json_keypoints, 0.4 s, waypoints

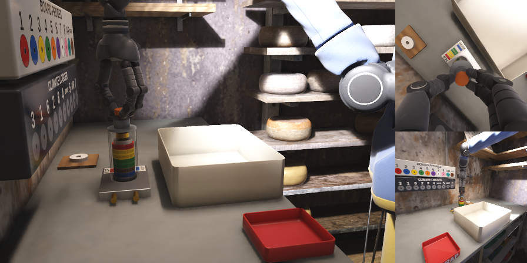R 527 -732 1065, 0 0 -100, -5 100 0, 21, tips 0 -23 177, 15 20 178, -15 21 178. Base. Camera 1162 -108 1222, -82 -52 -24, -53 85 -1
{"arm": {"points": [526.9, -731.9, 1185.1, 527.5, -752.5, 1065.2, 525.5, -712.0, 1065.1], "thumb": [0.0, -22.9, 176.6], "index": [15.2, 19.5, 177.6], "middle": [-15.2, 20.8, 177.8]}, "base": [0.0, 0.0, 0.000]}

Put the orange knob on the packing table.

{"arm": {"points": [529.3, -730.1, 1185.8, 539.3, -738.8, 1065.8, 519.4, -722.0, 1065.8], "thumb": [0.0, -11.1, 172.5], "index": [15.2, 13.0, 175.6], "middle": [-15.2, 12.8, 175.2]}}
